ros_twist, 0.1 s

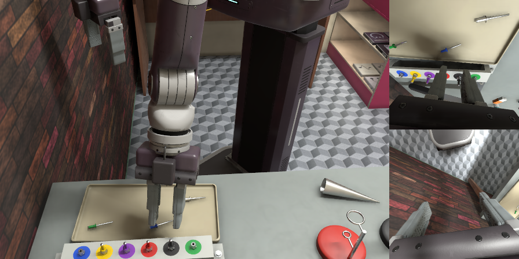R 413 -38 196, 0 0 -100, 0 100 0, 94. L 517 313 61, 32 28 -90, -67 74 -1, 30. Camera 698 606 542, -49 -59 -65, -77 64 0

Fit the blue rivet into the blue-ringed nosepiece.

right_twist: {linear: {x: 0.000, y: 0.001, z: 0.000}, angular: {x: 0.00, y: 0.00, z: 0.00}}
right_gripper: {position: 0.094}
left_twist: {linear: {x: -0.026, y: -0.031, z: -0.023}, angular: {x: -0.27, y: 0.29, z: -0.86}}
left_gripper: {position: 0.030}
